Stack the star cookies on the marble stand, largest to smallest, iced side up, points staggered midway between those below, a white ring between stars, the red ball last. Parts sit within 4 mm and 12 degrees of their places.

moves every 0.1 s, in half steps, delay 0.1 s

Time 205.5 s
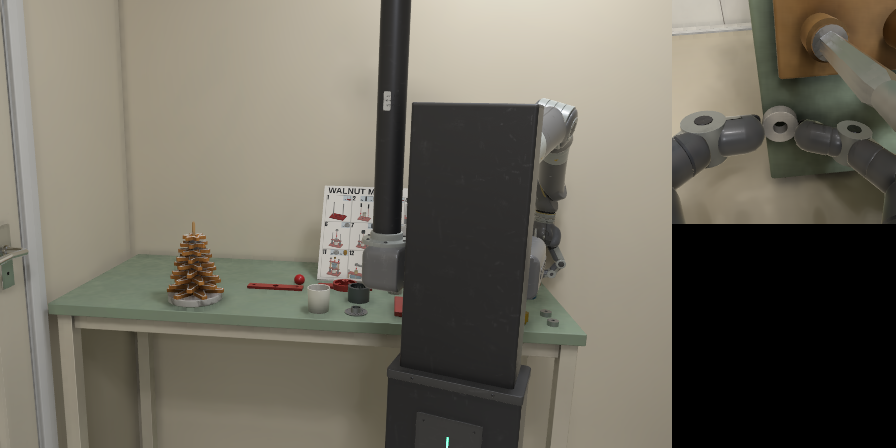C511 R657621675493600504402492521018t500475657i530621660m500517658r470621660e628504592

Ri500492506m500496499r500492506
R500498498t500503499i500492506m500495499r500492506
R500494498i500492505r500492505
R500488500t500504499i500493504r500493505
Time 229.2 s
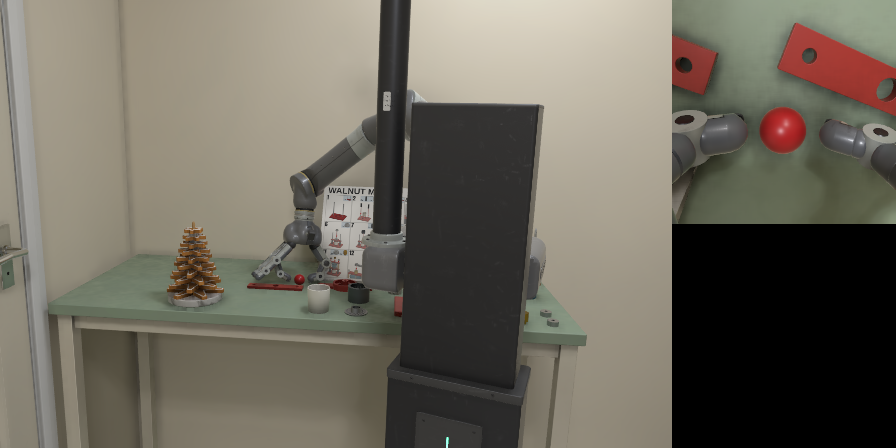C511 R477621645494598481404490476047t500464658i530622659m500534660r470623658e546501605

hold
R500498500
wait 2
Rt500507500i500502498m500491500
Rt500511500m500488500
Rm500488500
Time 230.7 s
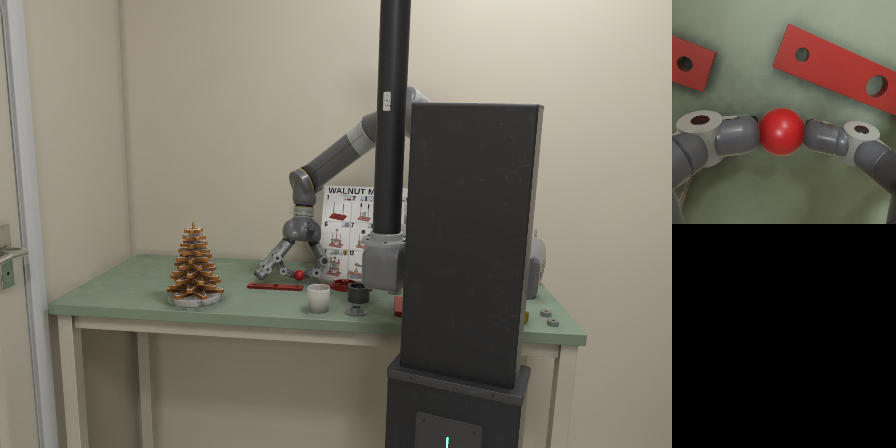C511 R476616645494598481403489477025t500473657i530611668m500522659r470613667e546498604

R446436472500524500500i500496502r500495503
R436436468498528499500i500494503m500494498r500498501
R430438468498530500500i500494504
R428440468500530500500i500493504r500497501
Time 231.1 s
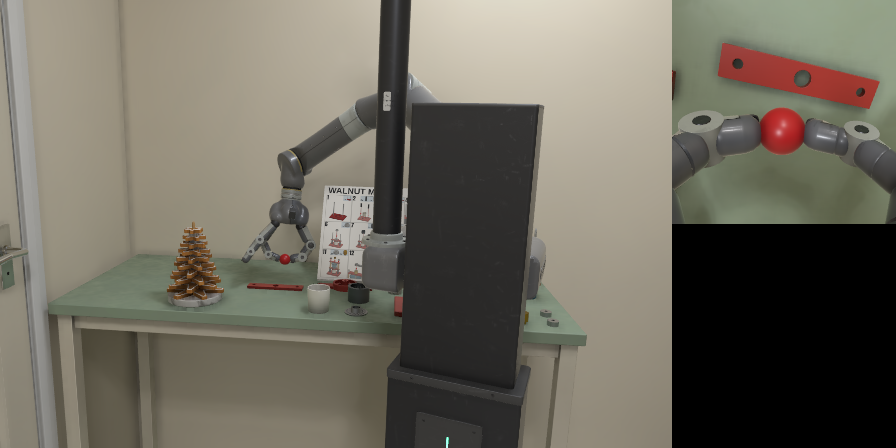C511 R465603639491598482401490493025t500474657i530606671m500522660r470606671e542491599

R428440468500530500500
R428440468500530500500i500498501r500495503
R428440468500528500500i500499500r500494503
R430440466500524502500
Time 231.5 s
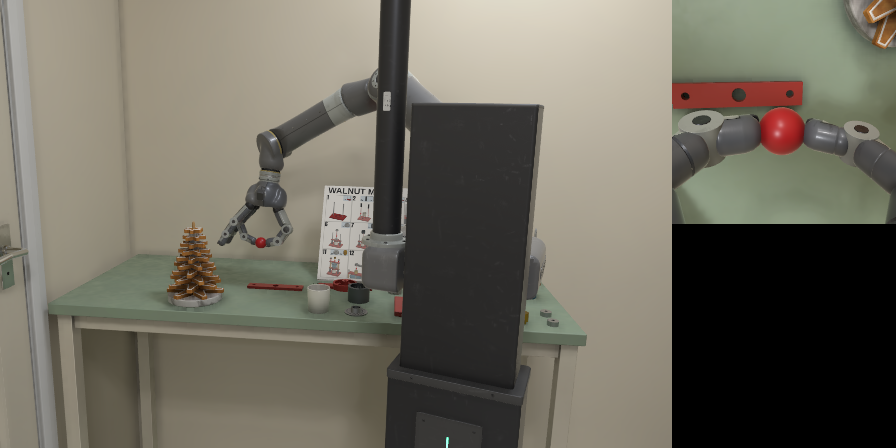C511 R448589632488598485402490517025t500474658i530600675m500522660r470603673e534485593

R429440464500518502500i500498501r500497501
R433440461500510500500i500497501r500497501
R434444457
R432450451
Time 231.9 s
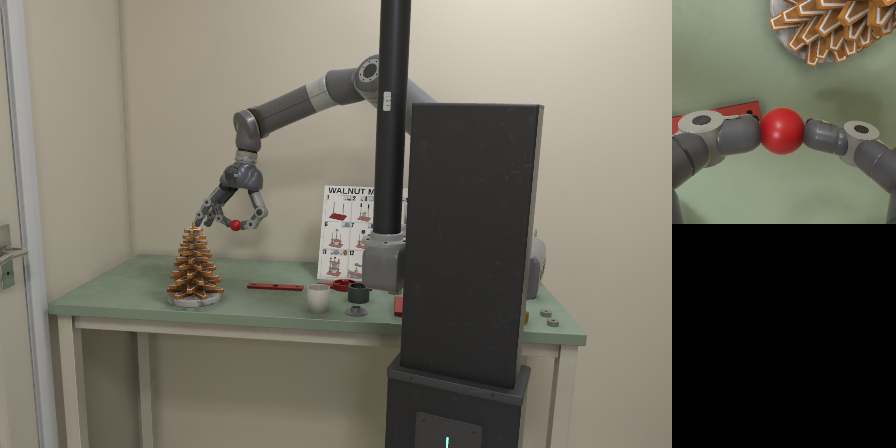C511 R433576624485598487405490531025t500474658i530598675m500522660r470597675e525483585

R435458444i500498501r500498501
R441468447
R448480455
R458490465
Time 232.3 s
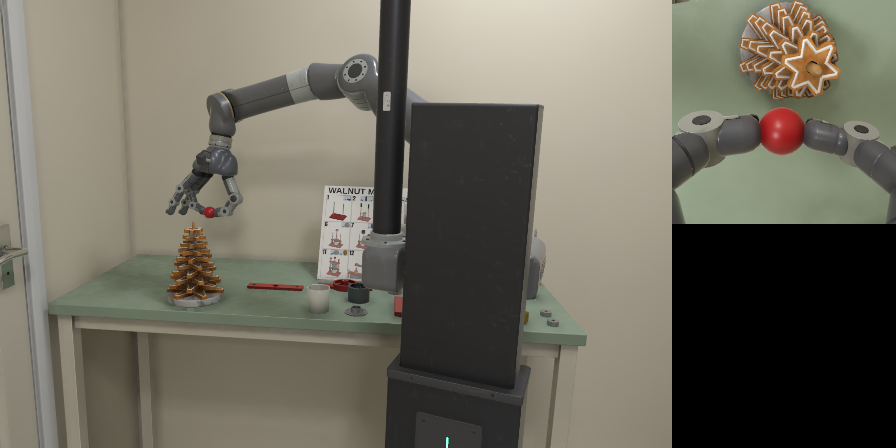C511 R418567613486598487405490531025t500474658i530595676m500522660r470595676e516484579

R469496475499500502500
R480498486
hold
hold
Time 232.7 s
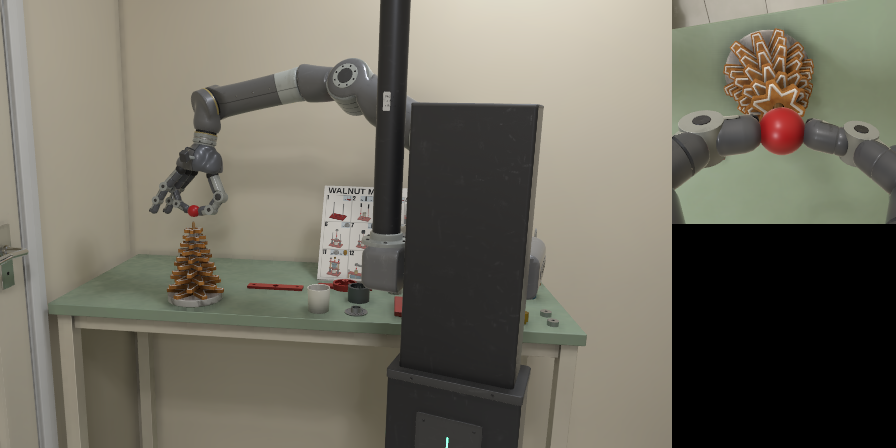C511 R411565607485598486405490531025t500474658i530594677m500522660r470594677e511486575

hold
hold
R500498500
R500500500
R500508500
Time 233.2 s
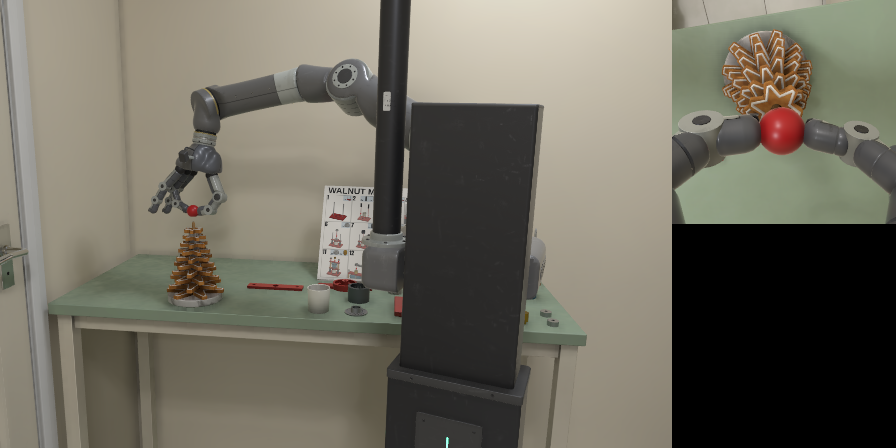C511 R411565607485598486405489531025t500474658i530594677m500522660r470594677e511486575

R500514500
R500516500
R502516500
R502518500
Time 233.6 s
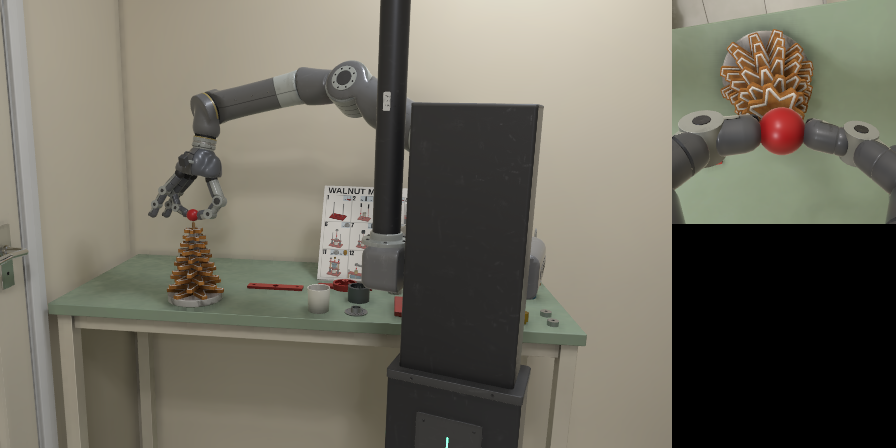C511 R410568607485598486405489531025t500474658i530594677m500522660r470594677e510487576

R500518500
R500518500
R502516500
hold
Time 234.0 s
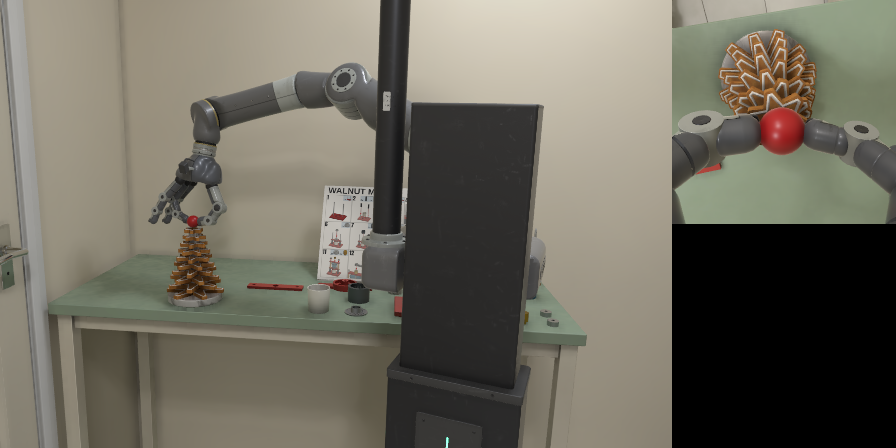C511 R410572607485598486405489531025t500474658i530594677m500522660r470594677e510488577

R500502500
hold
hold
Rt500503499m500496498
R502496500t500501500m500498500
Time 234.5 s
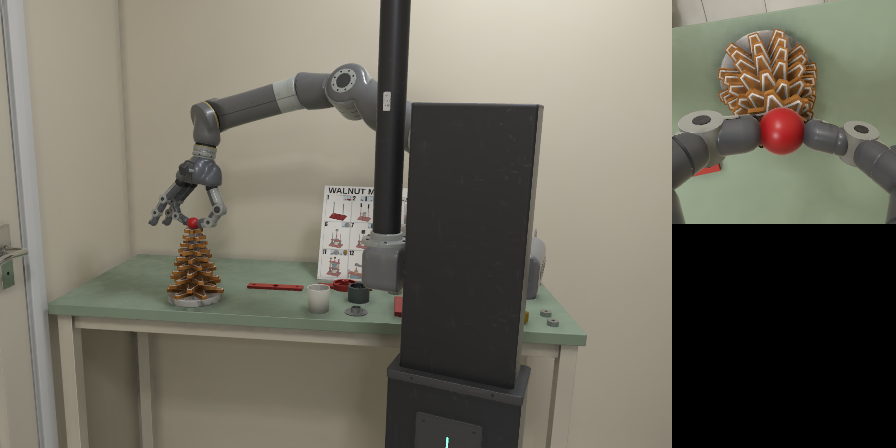C511 R410573607485598486405489531025t500474658i530594677m500522660r470594677e510489577

Rt500499500m500501500
R500496500t500498500m500502500
R500488498t500496500m500503500
R500474494t500495500m500504499
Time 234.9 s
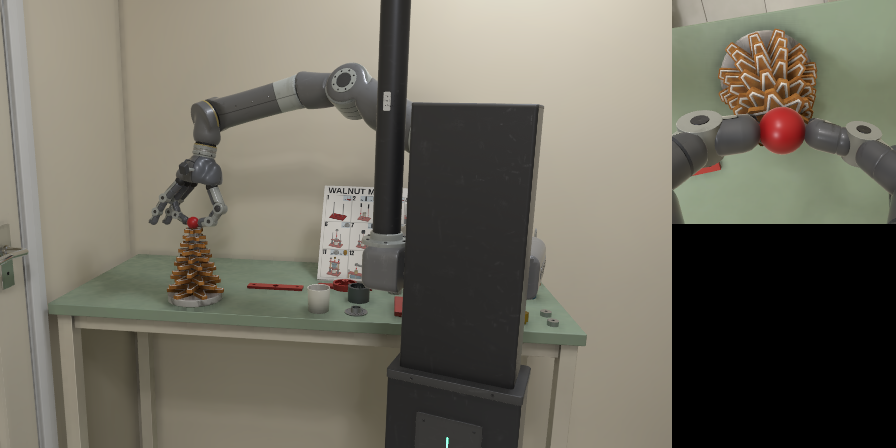C511 R410572607485598486405489531028t500472658i530594677m500524661r470594677e510489577

R499454478t500491501i500515492m500510500r500515492
R494440458i500520488m500509500r500520489e504470483
R484436442t500495500i500520487r500523485e498470474
R477438434i500515489r500516489e489474466
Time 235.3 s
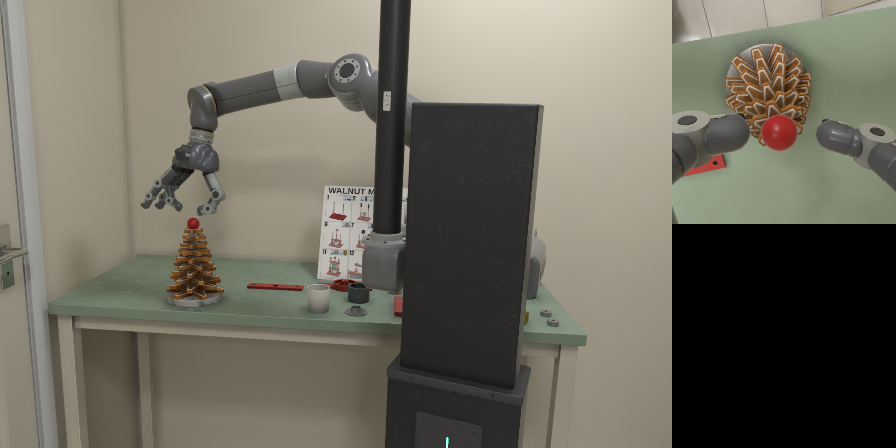C511 R409562601484598487405489531045t500464658i530609668m500533660r470610668e511484574

R476446436i500510493r500510492e487480466
R479454448i500507495r500506495e487488472
R487466464i500504497e489492480
R492476475i500502498e493496487
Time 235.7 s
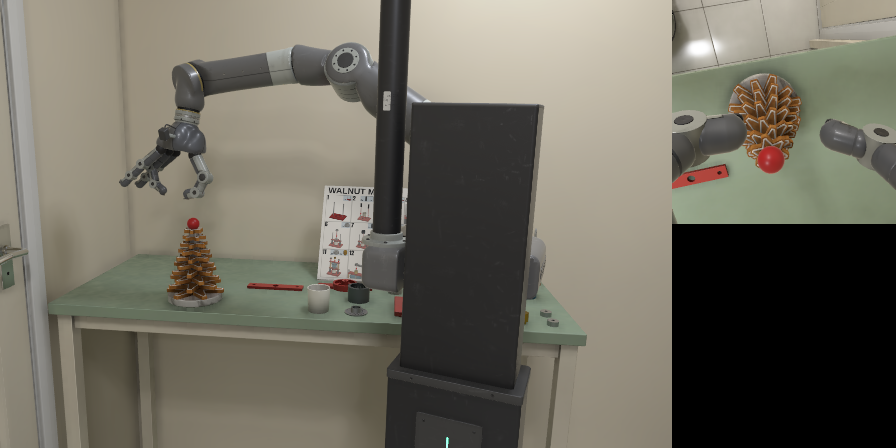C511 R404551588484598487405489531048t500463658i530623659m500534660r470623658e509479567

R497486486e497498495
R499496494500500500500i500501499e498500499
hold
hold
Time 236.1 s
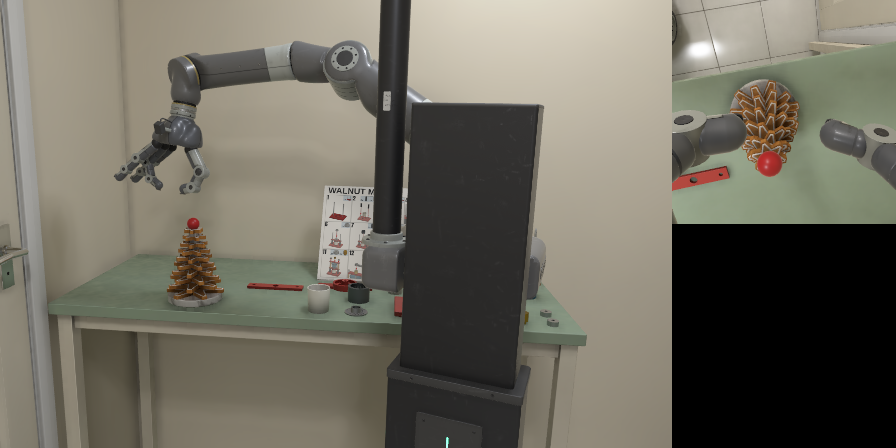C511 R403548586485598487405489531048t500463658i530624657m500534660r470624658e508478565

hold
hold
hold
hold
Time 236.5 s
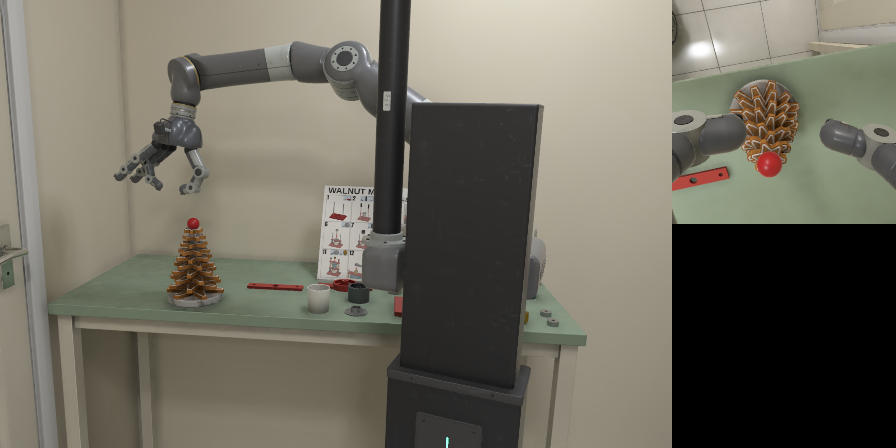C511 R403548586485598487405489531048t500463658i530625657m500534660r470624658e508478565

hold
hold
hold
hold
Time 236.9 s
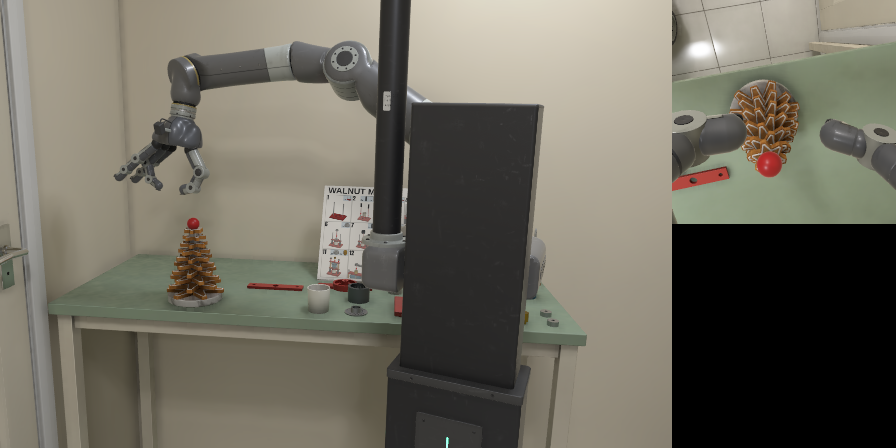C511 R403548586485598487405489531048t500463658i530625657m500534660r470624658e508478565

done
